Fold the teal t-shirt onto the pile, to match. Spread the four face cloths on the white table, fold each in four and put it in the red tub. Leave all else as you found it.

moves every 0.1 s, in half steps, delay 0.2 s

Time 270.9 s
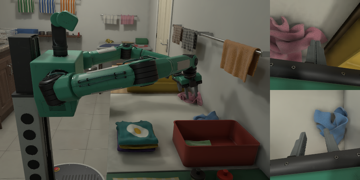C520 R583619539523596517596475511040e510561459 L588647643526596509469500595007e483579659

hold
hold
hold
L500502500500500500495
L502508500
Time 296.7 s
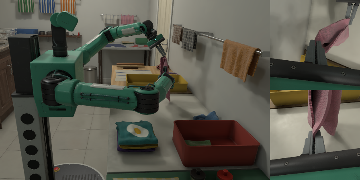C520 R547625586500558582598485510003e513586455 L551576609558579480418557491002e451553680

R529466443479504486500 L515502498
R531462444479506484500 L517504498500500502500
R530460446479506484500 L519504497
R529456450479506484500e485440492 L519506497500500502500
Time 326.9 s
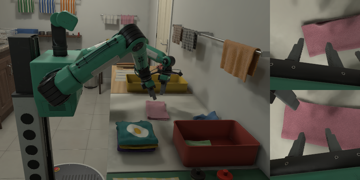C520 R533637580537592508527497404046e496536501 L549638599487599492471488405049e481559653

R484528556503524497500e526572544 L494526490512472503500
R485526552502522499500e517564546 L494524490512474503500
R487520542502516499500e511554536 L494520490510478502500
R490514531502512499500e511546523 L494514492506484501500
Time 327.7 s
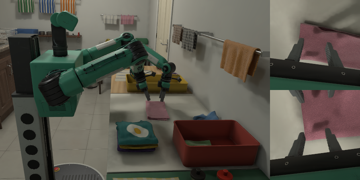C520 R528646598540591500502500400046e501554514 L547647596485599499502499400049e485559647

hold
hold
L499498498
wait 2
R499508498 L500508498
R501516496 L502516499502500500500
R501522496 L504520499
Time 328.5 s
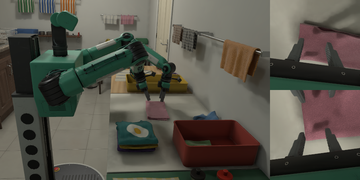C520 R528646598541591501502500400046e501555514 L548647596485599499502499400049e485559647

R501520496 L504520499
R499520496 L502522499
R499518496e511526497 L500518498
R499510498e510522494 L500510498
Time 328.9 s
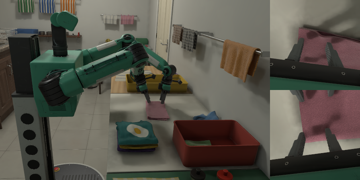C520 R529651597541591501502500400046e502557515 L549652596484599500502500400049e487562646

R499502498e505512497
hold
hold
R500500498 L498500500
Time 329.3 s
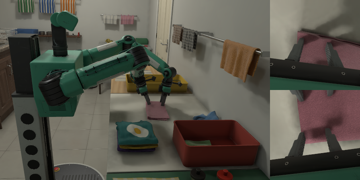C520 R529653597541591501502500400046e503560514 L549654596484599500502500400049e487563646

R500502498 L498504500
R500504498 L496506499
L497506497
R500502498 L496506499
R500504498
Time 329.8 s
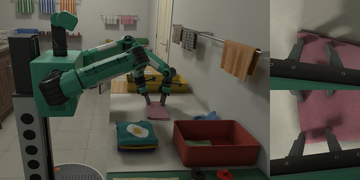C520 R529654597541591500502500400046e503560514 L549655596485599500502500400049e487563646

hold
hold
R500504498502500500493 L496506499502500500493
hold
L497506497500500500493
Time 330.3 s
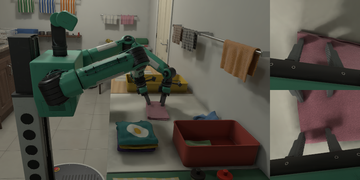C520 R529654597541591501502500400045e503560514 L549655596485599500502500400044e487563646

R500504498500500500493
L498508500500500502493
R500506498500500500493
L496506499502500500493
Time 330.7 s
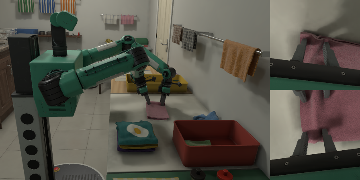C520 R530654597541591501502500400032e503560514 L549655596485599500502500400030e487564646

R500504500500500500493
R500506500 L498508500500500500493
R500506500500500500493
L498506500500498502493
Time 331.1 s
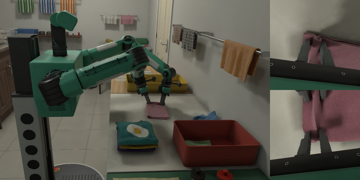C520 R530654597541591500502500400019e503561515 L549655596485599500502501400018e487563646

R499506498502500500495
L496508499502500500495
R499506498500500500497
hold
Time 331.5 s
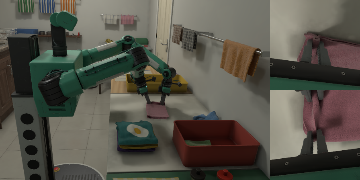C520 R530654597541591501502500400009e503561514 L549655596485599500502500400011e487564646

L498506500500500502500
L498506500500500502496
R500508500500500502497 L498508500500500500504
R498506500500500502504 L498508500500500500500
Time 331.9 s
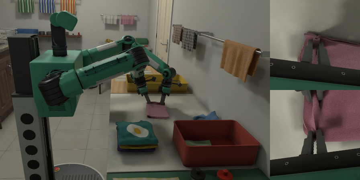C520 R530654597541591501502500400007e503560514 L549655596485599500502500400010e487564646

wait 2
R499508498
hold
R499506498
L498506500
hold
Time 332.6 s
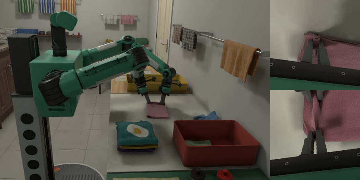C520 R530654597541591500501500400007e503561514 L549655596485599500502500400010e487564646

hold
R499496496504498501500 L497494495504500501500
R498482491510498501500 L496480491510500501500
R498468483514500502500 L496466484514500502500
R496456476518500501500 L495454478516500500500
R498454468520500501500 L497452470520500501500e513482456
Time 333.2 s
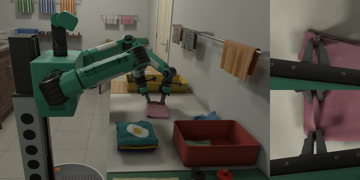C520 R530651595540591506502506400007e504558509 L549652594484599506502506400010e488561643

R497456462522500502500 L497456464522500502500e518496453
R497462454525500500500 L497464456523500500500
R497466446525500500500 L496468450525500500500
R496476441524500502500 L495476445525500500500
